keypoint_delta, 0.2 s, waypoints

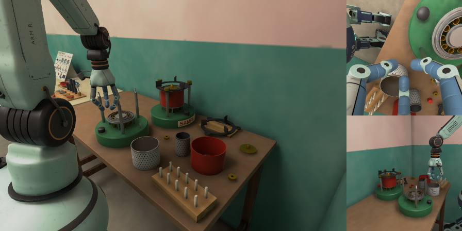R -268 289 710, -1 100 0, 69 1 73, 24, tips 0 -20 147, 17 10 146, -17 10 146. Base. Camera 506, -1 43 90, 100 2 0

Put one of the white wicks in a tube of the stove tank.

R549510478498500498507500502t500500500i500500500m500500500 B500500500
